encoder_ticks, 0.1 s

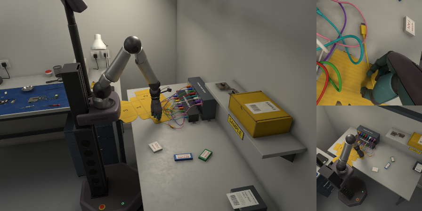R joints 9 38 23 120 126 -44 -35, 410 13 874, -4 27 -96, 1 -96 -27, 14, tips 15 27 124, 15 69 126, 6 43 74, -10 40 66, -21 39 59. Torso joints 726. Base. Camera 205 -1341 1819, 13 84 -53, 98 -17 -4
2149,2481,2305,3418,3480,1549,1652,14,15,27,124,15,69,126,6,43,74,-10,40,66,-21,39,59,726,0,0,2048

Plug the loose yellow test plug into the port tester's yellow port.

2160,2466,2298,3451,3467,1569,1661,15,15,27,124,15,71,126,6,43,74,-10,40,66,-21,39,59,726,0,0,2048
